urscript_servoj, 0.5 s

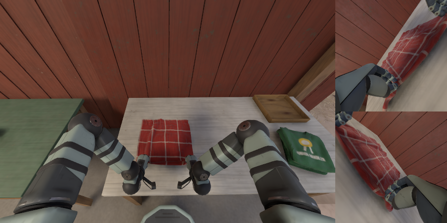R joints 83 16 39 120 48 83 3, 389 -113 830, 26 1 -97, 96 8 26, 0, tips 14 39 101, 18 48 105, 3 47 104, -10 44 102. L joints 88 12 29 122 32 82 -5, 391 117 834, 27 0 -96, -95 13 -27, 0, tips 13 -37 103, 18 -48 105, 3 -47 104, -10 -43 103. Torso joints 818. Base. Head 0 48. Camera 133 0 1549, 67 0 -75, 0 -100 0
servoj([1.4410, 0.2789, 0.6847, 2.1023, 0.8311, 1.4405, 0.0503]) # right
rq_move(255) # right
set_thumb([0.014, 0.039, 0.101]) # right
set_index([0.018, 0.048, 0.105]) # right
set_middle([0.003, 0.047, 0.104]) # right
set_ring([-0.010, 0.044, 0.102]) # right
servoj([1.5428, 0.2026, 0.5147, 2.1288, 0.5557, 1.4270, -0.0829]) # left
rq_move(255) # left
set_thumb([0.013, -0.037, 0.103]) # left
set_index([0.018, -0.048, 0.105]) # left
set_middle([0.003, -0.047, 0.104]) # left
set_ring([-0.010, -0.043, 0.103]) # left
set_torso([0.818])
set_base([0.000, 0.000, 0.0000])
set_head([0.0005, 0.8400])

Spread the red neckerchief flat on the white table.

servoj([1.4223, 0.2821, 0.6887, 2.1013, 0.8300, 1.4571, 0.0433]) # right
set_thumb([0.015, 0.047, 0.098]) # right
set_index([0.017, 0.040, 0.102]) # right
set_middle([0.003, 0.045, 0.103]) # right
set_ring([-0.010, 0.045, 0.102]) # right
servoj([1.5264, 0.2009, 0.5138, 2.1261, 0.5537, 1.4405, -0.0844]) # left
set_thumb([0.015, -0.048, 0.098]) # left
set_index([0.017, -0.038, 0.101]) # left
set_middle([0.003, -0.043, 0.103]) # left
set_ring([-0.010, -0.042, 0.103]) # left
set_base([0.000, 0.000, -0.0001])
set_head([0.0005, 0.8424])
